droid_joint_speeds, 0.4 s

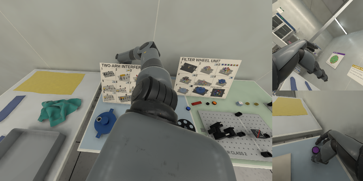R joints 32 86 -66 57 154 -32 -24, 503 -637 15, 12 43 -89, 91 -42 -8, 27, tips 17 17 124, 26 76 125, 6 43 75, -13 40 67. L joints -32 36 23 133 -4 10 127, 451 371 414, 68 -72 15, -61 -67 -42, 96, tips 17 13 122, 29 -106 123, 6 -107 125, -18 -107 121. Torso joints 726. Base. Head -70 50. Camera 76 -73 616, 22 -61 -77, -94 -34 0

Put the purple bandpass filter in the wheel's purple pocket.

[0.01, -0.01, 0.00, -0.01, -0.01, 0.00, 0.01, 0.77, 0.000, 0.010, 0.000, -0.001, -0.011, 0.000, 0.000, 0.000, 0.000, 0.000, 0.000, 0.000, 0.00, 0.00, 0.00, 0.00, 0.00, 0.00, 0.00, 0.00, 0.000, 0.000, 0.000, 0.000, 0.000, 0.000, 0.000, 0.000, 0.000, 0.000, 0.000, 0.000, 0.000, 0.000, 0.000, 0.000, 0.00, 0.00]
